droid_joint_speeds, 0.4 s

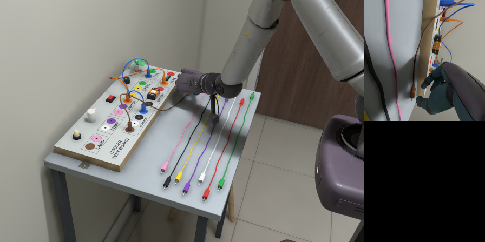R joints 9 50 -10 112 -163 45 115, 570 -243 850, 21 -80 -56, 97 25 1, 8, tips 15 30 124, 15 63 126, 7 43 74, -10 40 66, -21 39 60. Torso joints 670. Base. Camera 288 787 1534, 22 -76 -61, -94 -32 7

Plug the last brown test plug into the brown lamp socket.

[0.00, 0.07, 0.01, -0.02, 0.04, 0.04, 0.00, 0.92, 0.000, 0.000, 0.000, 0.000, 0.000, 0.000, 0.000, 0.000, 0.000, 0.000, 0.000, 0.000, 0.000, 0.000, 0.000, 0.000, 0.000, 0.000, 0.000]
